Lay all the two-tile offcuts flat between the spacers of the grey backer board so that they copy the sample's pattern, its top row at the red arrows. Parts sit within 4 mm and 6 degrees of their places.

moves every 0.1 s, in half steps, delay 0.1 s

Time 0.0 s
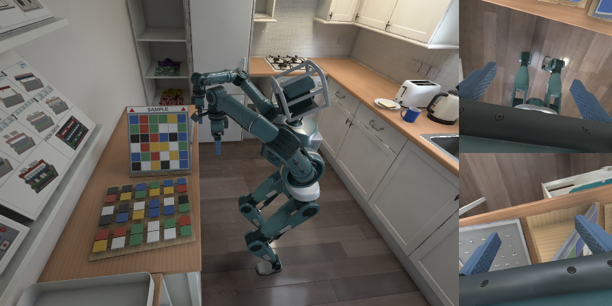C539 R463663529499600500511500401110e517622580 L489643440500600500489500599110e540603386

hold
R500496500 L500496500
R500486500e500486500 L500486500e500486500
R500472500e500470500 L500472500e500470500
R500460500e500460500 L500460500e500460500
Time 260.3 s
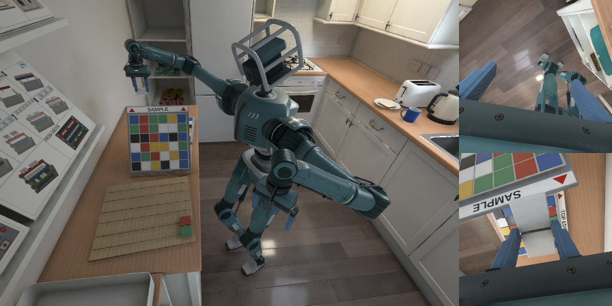C539 R387629537500600500400500495046e447604567 L534651358500600500424500565110e602628355

B497493500
hold
hold
hold
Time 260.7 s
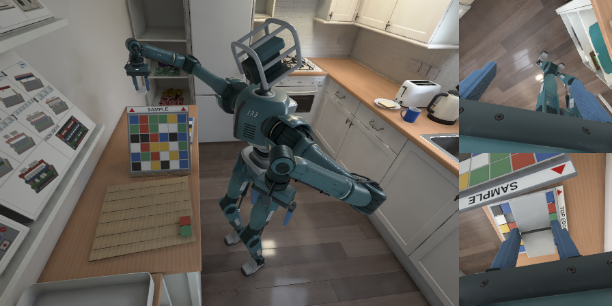C539 R386629539500600500400500495046e446604572 L534651361500600500424500565110e601628359

hold
hold
R498506513
R492512528
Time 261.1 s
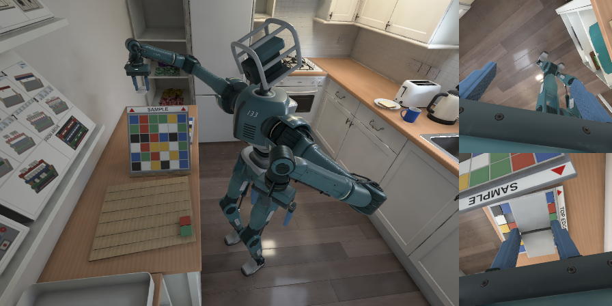C539 R386629539500600500400500495046e446604572 L534651361500600500424500565110e601628359

R487524546
R484534562
R482550575
R480566582
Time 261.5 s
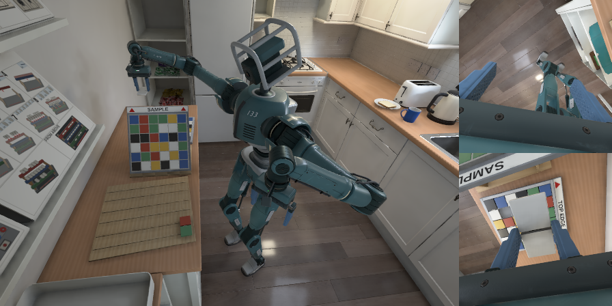C539 R383635550500600500400500495046e448607574 L534651361500600500424500565110e601628359

R483578579
R487586571
R495592564
R500594559
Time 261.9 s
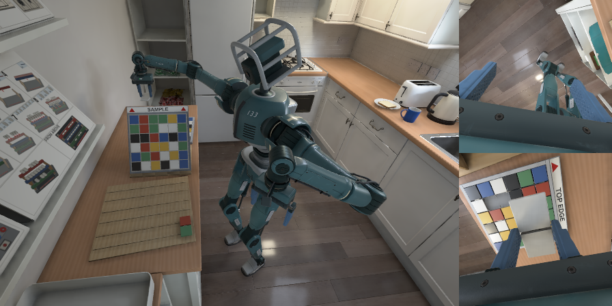C539 R380653566500600500400500495046e451614579 L534651361500600500424500565110e601628359

R503596556
R504598551
R507600548
R509600548
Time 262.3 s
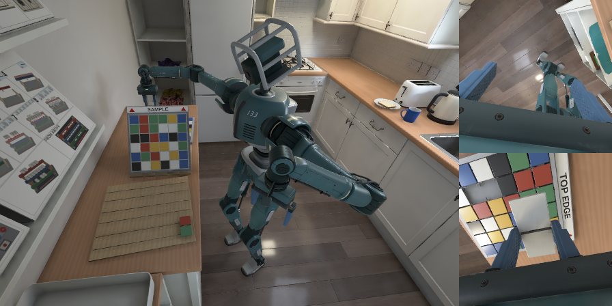C539 R380674578500600500400500495046e454621584 L534651361500600500424500565110e601628359

R509602548500498500500
R509600543
R510590539
R509578535e489508493
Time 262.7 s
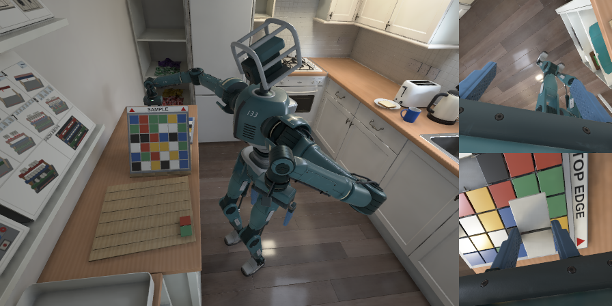C539 R382696588500600500400500495046e455625584 L534651361500600500424500565110e601628359

R506562527e486508490
R505548522
R504534513
R502520508
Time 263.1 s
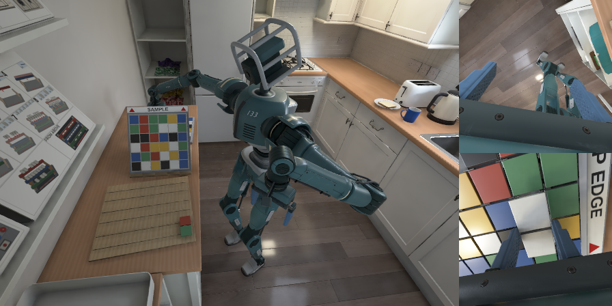C539 R383710593500600500400500495046e452628582 L534651361500600500424500565110e601628359

R501510504
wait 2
R500498500
R500500500
R498512501500498500500
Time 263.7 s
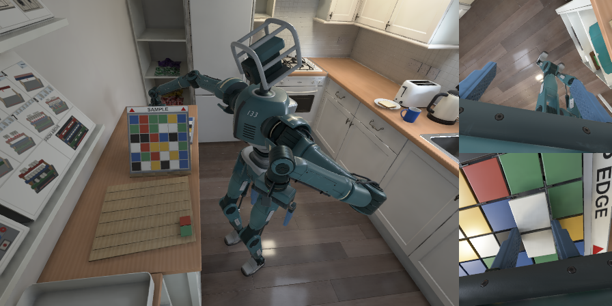C539 R383711594500600500400500495046e452628582 L534651361500600500424500565110e601628359

R497524499
R498524501
R500514500
R500506500
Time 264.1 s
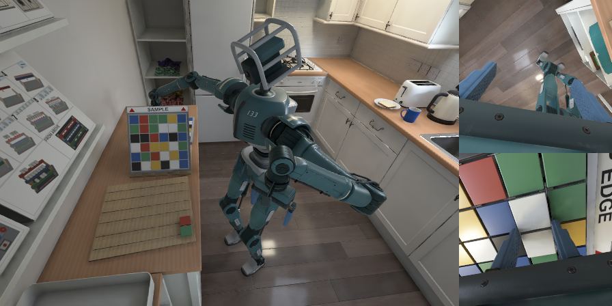C539 R383715594500600500400500494046e450630580 L534651361500600500424500565110e601628359

R500504500500500500511
hold
hold
R500500500
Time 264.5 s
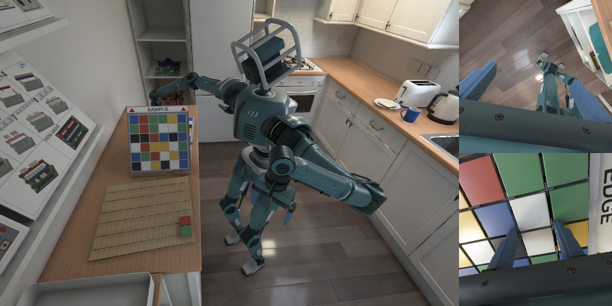C539 R383716594500600500400500494057e450630579 L534651361500600500424500565110e601628359

hold
hold
hold
R500488500
R499474498
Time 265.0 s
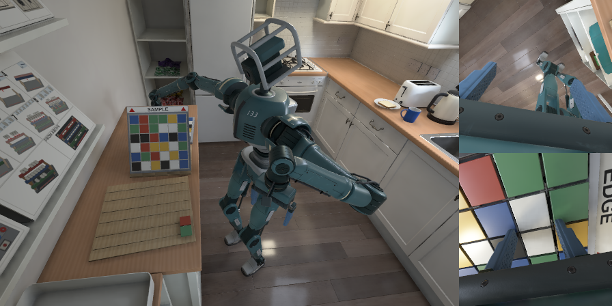C539 R383716594500600500400500494057e450630579 L534651361500600500424500565110e601628359

R497458490
R494444481
R493426471500498500500
R490408461
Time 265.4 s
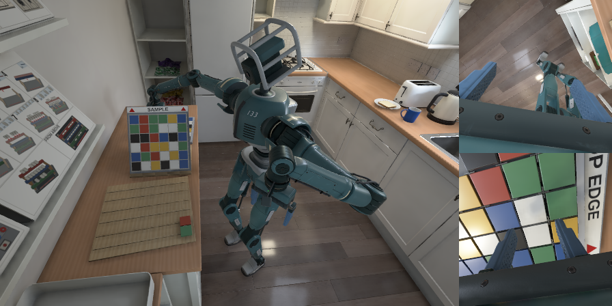C539 R382705591500600500400500494057e452627582 L534651361500600500424500565110e601628359

R489392453
R488382449499498498500
R489380445
R488378441
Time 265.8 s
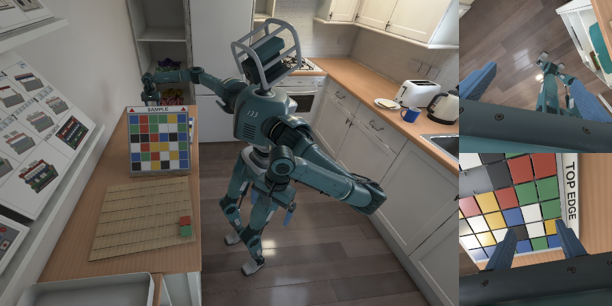C539 R380682581500600500400500492057e455624585 L534651361500600500424500565110e601628359

R492380440500498500500
R493382437
R497384430499498498500e473456469
R499390423499498498500
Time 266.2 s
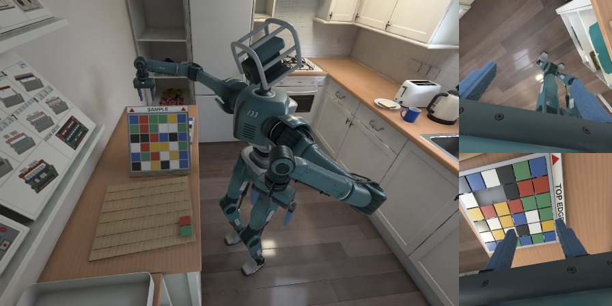C539 R378656568499600500400499491057e452618581 L534651361500600500424500565110e601628359

R506398412500498500500
R512412404
R520434389499496498500
R526458376
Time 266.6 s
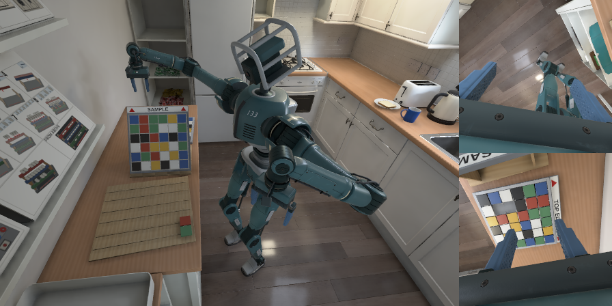C539 R381634549500600500401500490057e447609573 L534651361500600500424500565110e601628359

R531480373500498500500e483478467
R537494371500498500500e483480467
R543504371e483484466
R546510372497498499500e482486462
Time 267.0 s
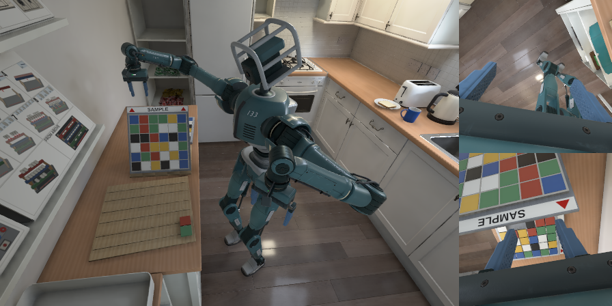C539 R388630521500600501401500488057e443604566 L534651361500600500424500565110e601628359

R548514374497496499500
R551514375
R553514374498498501500
R555512376498498501500
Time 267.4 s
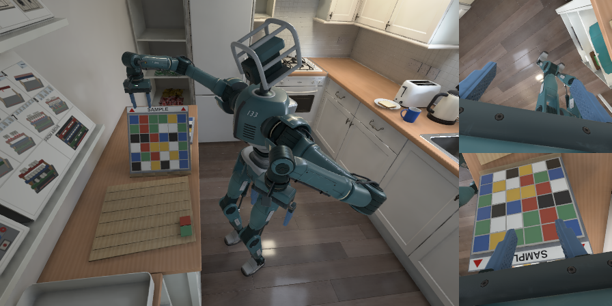C539 R399633494500600501401500486057e438601556 L534651361500600500424500565110e601628359

R558510379e484478428
R561512380497498499500e486480423
R561512380e488484416
R561518380499496498500e492488408
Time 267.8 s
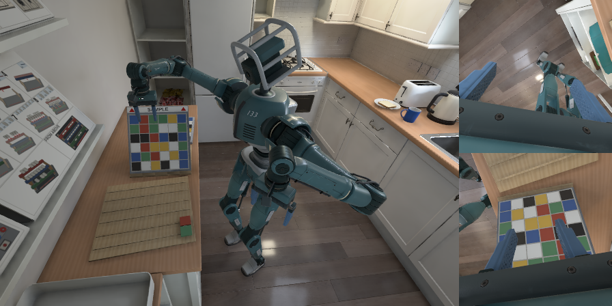C539 R412635468500600500401500485057e434597540 L534651361500600500424500565110e601628359

R561528382e497490404
R561542388498498501500e498502408
R561560399498498501500
R557576407
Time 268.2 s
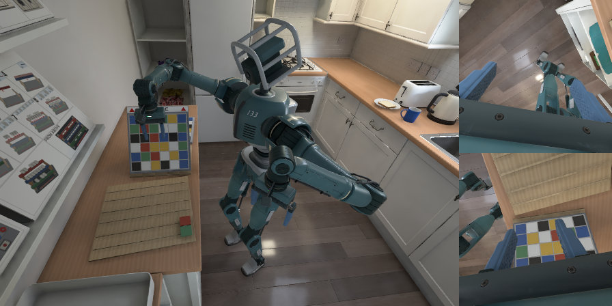C539 R426643444500600500402500483057e433595520 L534651361500600500424500565110e601628359

R553588414498498501500
R550596419
R547600424498498501500
R546602427
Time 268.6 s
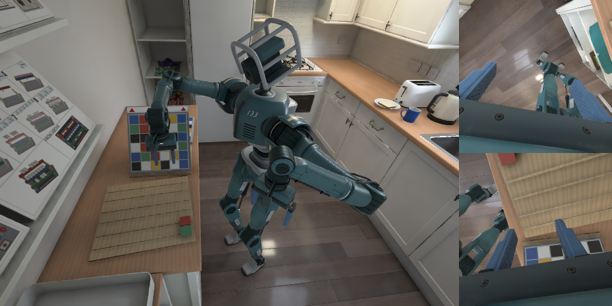C539 R437662425500600500402500482057e434602502 L534651361500600500424500565110e602628359

R544606427499498498500
R542606428
R540606429498498501500
R540604429498496501500
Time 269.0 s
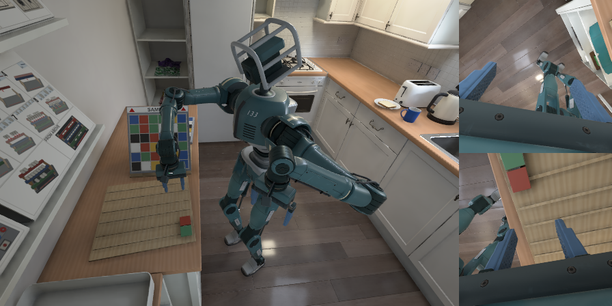C539 R447684410501600501402501481057e439615485 L534651361500600500424500565110e602628359

R537596436
R531584444
R524568455
R518552465
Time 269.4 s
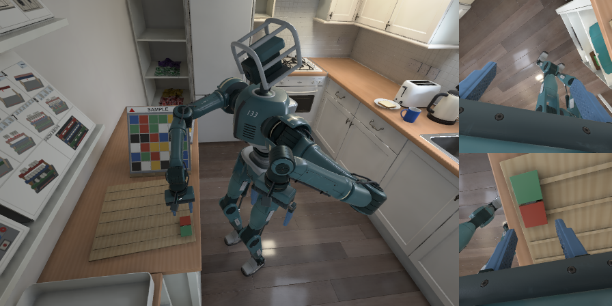C539 R455704396501600500402501479057e450629470 L534651361500600500424500565110e601628359

R509536476499498503500
R506522486
R502510493
hold
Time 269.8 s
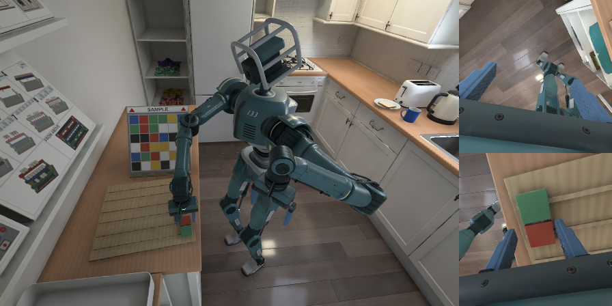C539 R457711391500600500402500478057e458636464 L534651361500600500424500565110e602628359

hold
hold
R496518499500502500500
R494532500
R496530501
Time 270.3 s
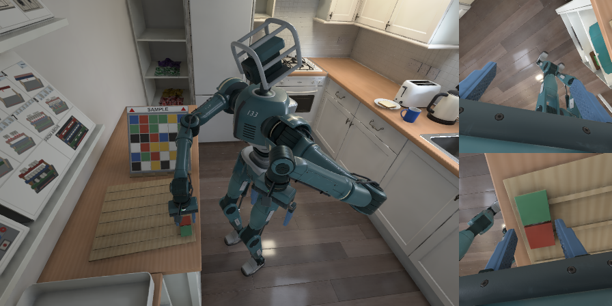C539 R456712391500600500402500479057e459637463 L534651361500600500424500565110e602628359

R496518501
R498508501500502500500
hold
hold
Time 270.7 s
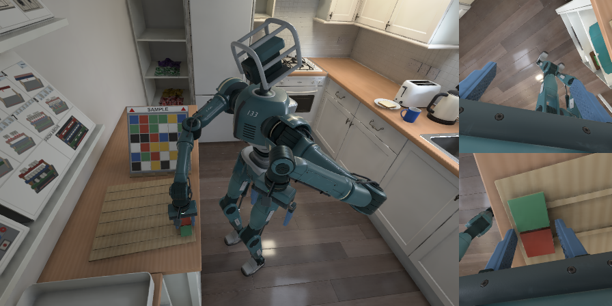C539 R456716391500600500402500479057e460640463 L534651361500600500424500565110e602628359

R500500500500500500481
hold
hold
hold
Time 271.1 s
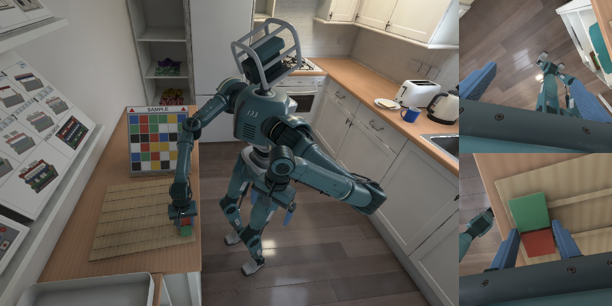C539 R456717391500600500402500480046e460640463 L534651361500600500424500565110e602628359

hold
hold
R500486500
R498472501
R489462512500498500500
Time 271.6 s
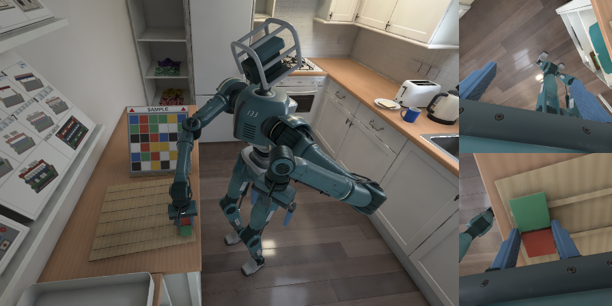C539 R456716391500600500402500480046e460639463 L534651361500600500424500565110e602628359

R479454526500496500500
R468436539500494500500
R461420548500494500500
R453408559500492500500e442430562 Le500500500
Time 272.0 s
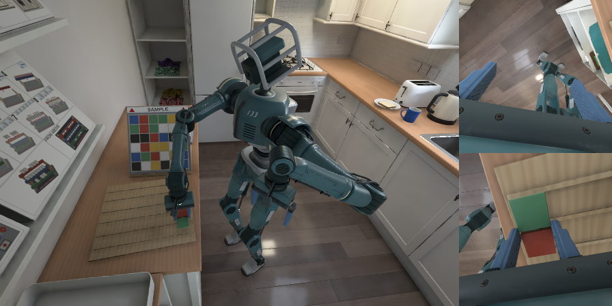C539 R452705396500600500403500477046e451632469 L534651361500600500424500565110e602628359

R449400564502490499500e448428569
R446396569502490499500e454432575
R446398569502492499500e463440575
R447398571502492499500e470446577
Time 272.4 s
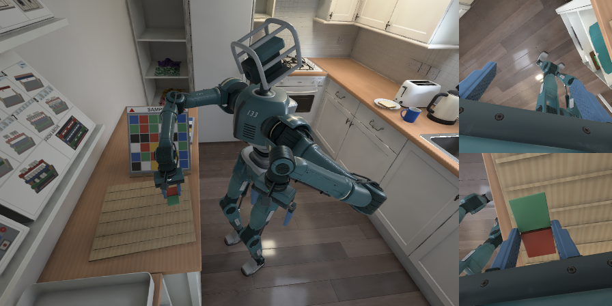C539 R441685410499600500404499471046e440617484 L534651361500600500424500565110e602628359

R448398573500490500500e476446577
R448400575500490500500
R447402578502490499500
R445406580502490499500
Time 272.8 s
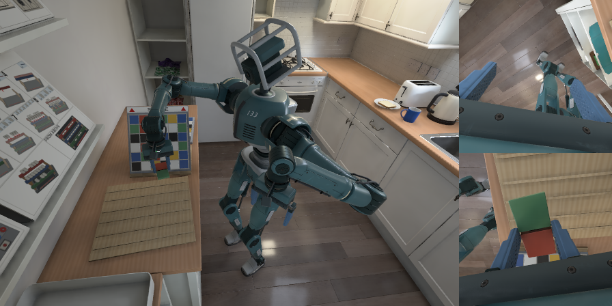C539 R430663426499600499406499465046e434605501 L534651361500600500424500565110e602628359

R445410584502490499500
R445420593502488499500
R446430601500488500500
R446444609500486500500
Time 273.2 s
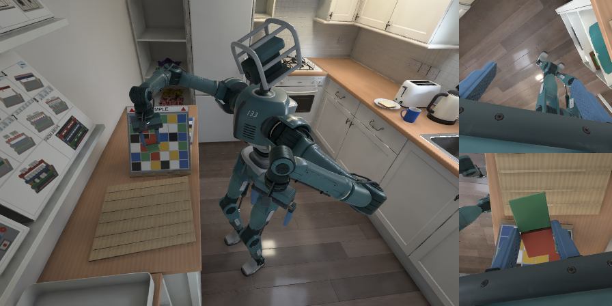C539 R419644444500600500410500457046e432598517 L534651361500600500424500565110e602628359

R446456615502486499500e506492586
R447466619502486499500e511496587
R450474621502488499500
R450480622500486500500
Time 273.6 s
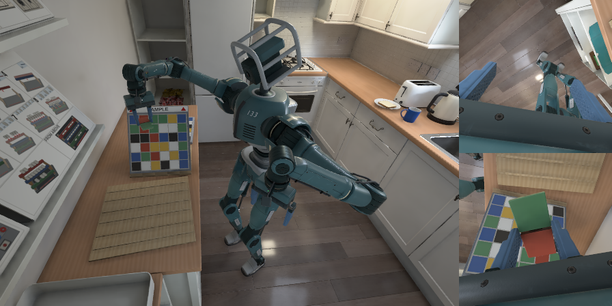C539 R408634468500600500415500448046e433597536 L534651361500600500424500565110e602628359

R451482624500486500500
R454486626502486499500
R455490625503484501500
R457494625501484502500e526514561
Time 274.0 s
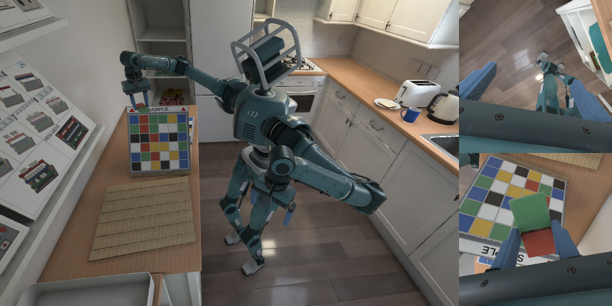C539 R397630495500600500421500439046e437601553 L534651361500600500424500565110e602628359

R458496626500484500500e525512553
R459502628502482499500e523516545
R460508628502480499500e518518538
R464518625502478499500e520520536
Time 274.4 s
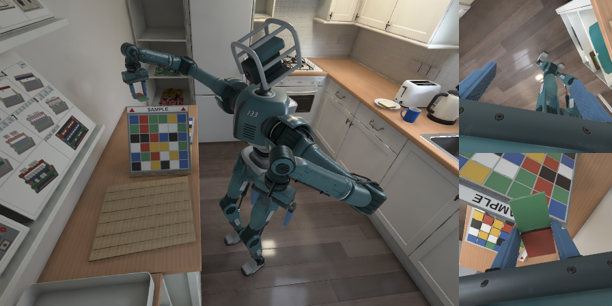C539 R388629522500600499429500429046e442604565 L534651361500600500424500565110e602628359

R469532623502476499500e519520534
R480556611501470502500
R493582592501466502500
R512604565502462499500
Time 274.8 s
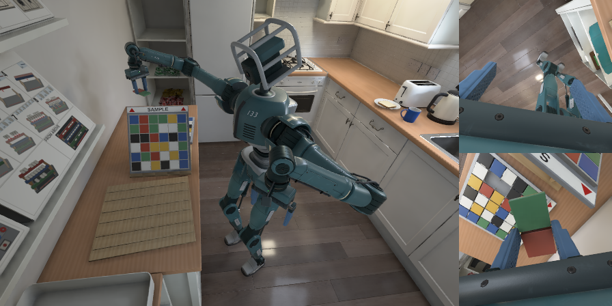C539 R381637548500600499444500417046e446609573 L534651361500600500424500565110e602628359

R530614543502462499500
R546616527500466500500
R557614520498468501500
R562612516500470500500
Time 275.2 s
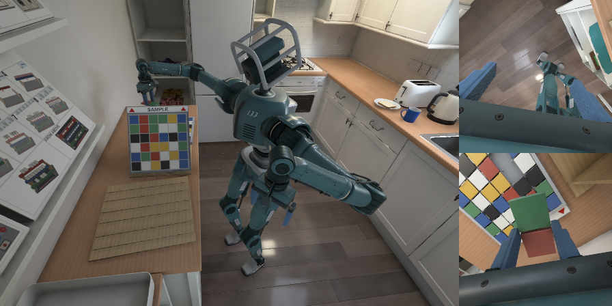C539 R387661559500600501468501405046e456620585 L534651361500600500424500565110e602628359

R566614515500472500500
R567612514500474500500
R567610513499476498500e554522525
R560598511499480498500e546522519
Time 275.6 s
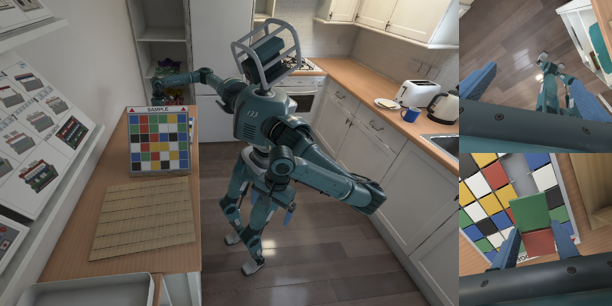C539 R401686562500600501489501401046e469628594 L534651361500600500424500565110e602628359

R553586509498484501500e536512516
R542570508500486500500e528508510
R534554508500490500500e519506507
R522536504500494500500
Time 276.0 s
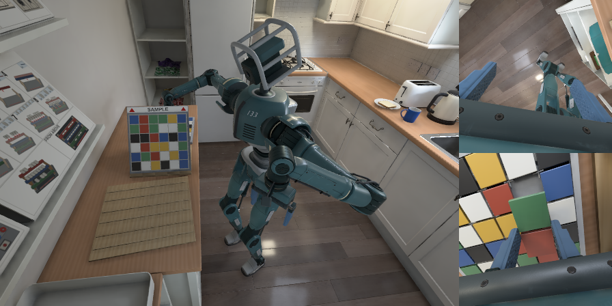C539 R412705564500600500502500400046e477631597 L534651361500600500424500565110e601628359

R516524503500496500500
R506510500
hold
hold
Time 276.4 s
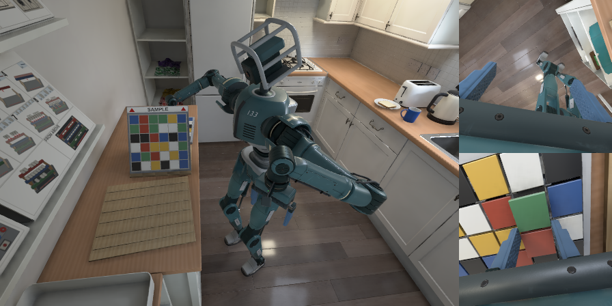C539 R416711565500600500506500400046e479631598 L534651361500600500424500565110e602628359

R502512499
R501526497
R502524499
R500516500
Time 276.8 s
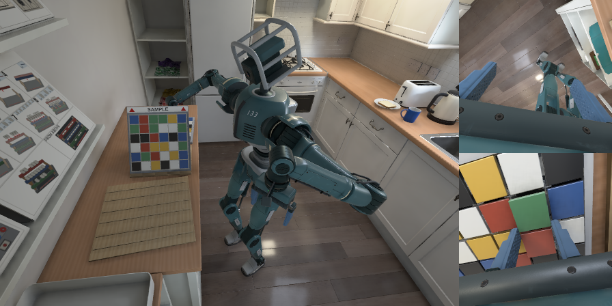C539 R416714564500600500505500400046e477631597 L534651361500600500424500565110e602628359

R500508500e491490499
R500502500500500500511e493492498
R500500500
hold
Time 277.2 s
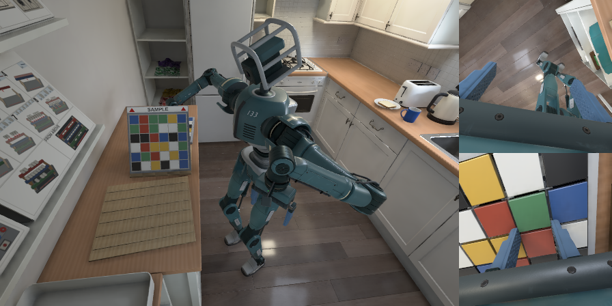C539 R416716564500600500505500400046e476629597 L534651361500600500424500565110e601628359

hold
hold
hold
hold
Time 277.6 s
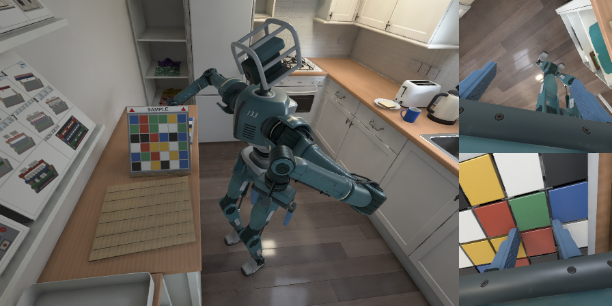C539 R416716565500600500505500400053e476629597 L534651361500600500424500565110e601628359

hold
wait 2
R501488502
R502472506500502500533
R507456517500510500500
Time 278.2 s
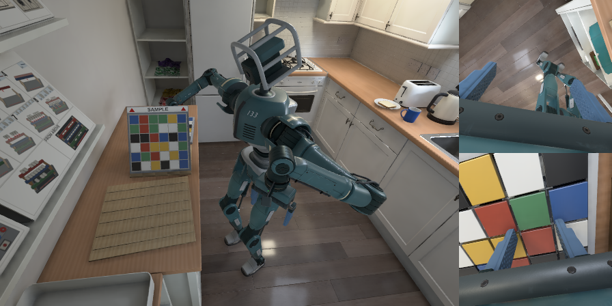C539 R416715565500600500505500400057e476629597 L534651361500600500424500565110e601628359

R512444530500518500500
R515446548500526500500
R519452559500532500500e554512512
R523454573500536500500e558514511
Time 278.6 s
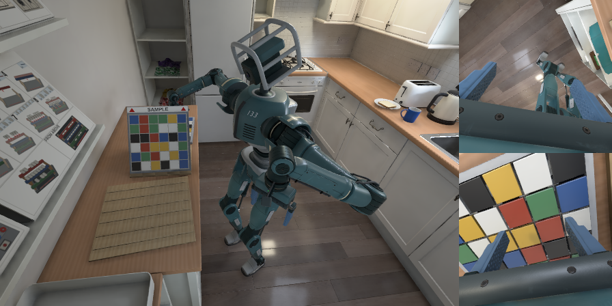C539 R419704573500600500490500400090e488631601 L534651361500600500424500565110e602628359

R526456578502536499500e553508509
R528456581502534499500e548504506
R528456581500534500500e547504504
R528458581500534500500e540504502
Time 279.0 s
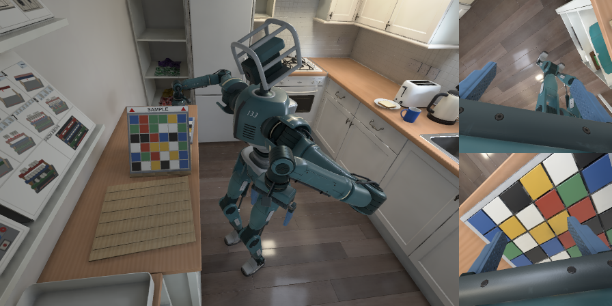C539 R423695587500600500467500405090e497632602 L534651361500600500424500565110e601628359

R526460582502534499500e530502501
R526462582502534499500e525500500
R527466580500534500500
R524472570500532500500
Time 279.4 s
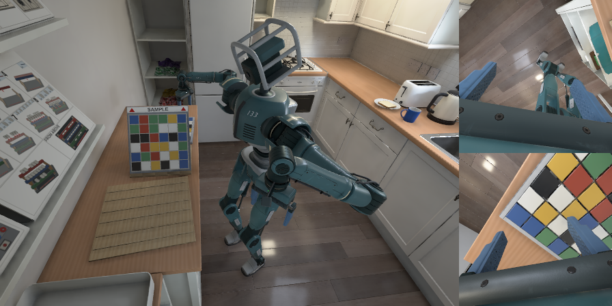C539 R429686605500600500445500417090e504633602 L534651361500600500424500565110e602628359

R519480559502530499500
R513490540502522499500
R508498525500514500500
R504500511500508500500
